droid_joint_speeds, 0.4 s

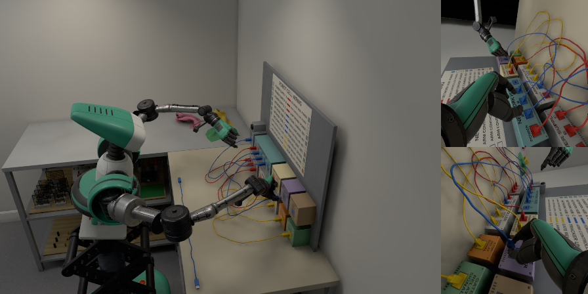R joints 111 49 -96 77 121 -41 -85, 704 -189 167, 68 1 -74, 3 100 4, 2, tips 15 35 124, 16 61 125, 7 44 64, -10 43 56, -22 42 51. L joints 130 61 -107 99 119 -42 -77, 621 188 233, 72 -1 -70, 2 100 1, 18, tips 15 -24 124, 15 -70 125, 7 -44 74, -10 -40 66, -22 -39 59. Torso joints 191. Base. Camera 235 -1351 1091, 18 86 -48, 98 -20 -1

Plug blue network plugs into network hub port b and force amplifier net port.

[0.00, 0.03, 0.00, 0.04, -0.02, 0.01, 0.02, 1.00, 0.000, 0.000, 0.000, 0.000, 0.000, 0.000, 0.000, 0.000, 0.000, 0.000, 0.000, 0.000, 0.000, 0.000, 0.000, 0.00, 0.00, 0.00, 0.00, 0.00, 0.00, 0.00, 0.81, 0.000, 0.000, 0.000, 0.000, 0.000, 0.000, 0.000, 0.000, 0.000, 0.000, 0.000, 0.000, 0.000, 0.000, 0.000, 0.000, 0.000, 0.000, 0.000]
